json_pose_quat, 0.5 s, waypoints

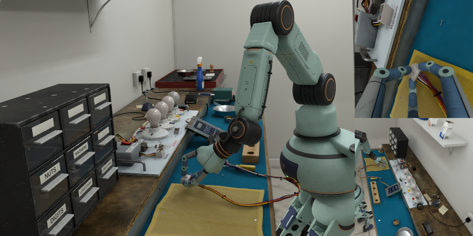R 485 176 913, 62 -40 -68, -57 37 -74, 24, tips 0 -14 142, 21 8 145, -22 9 145. Base. Camera 624 1166 1385, -11 -96 -27, -99 13 -4
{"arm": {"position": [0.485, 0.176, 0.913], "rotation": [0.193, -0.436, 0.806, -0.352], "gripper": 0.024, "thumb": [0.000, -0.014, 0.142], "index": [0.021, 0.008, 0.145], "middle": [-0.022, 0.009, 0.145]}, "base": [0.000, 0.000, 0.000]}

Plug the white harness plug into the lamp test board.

{"arm": {"position": [0.481, 0.178, 0.889], "rotation": [0.183, -0.443, 0.814, -0.327], "gripper": 0.009, "thumb": [0.000, -0.012, 0.141], "index": [-0.003, 0.004, 0.134], "middle": [0.001, 0.005, 0.135]}}
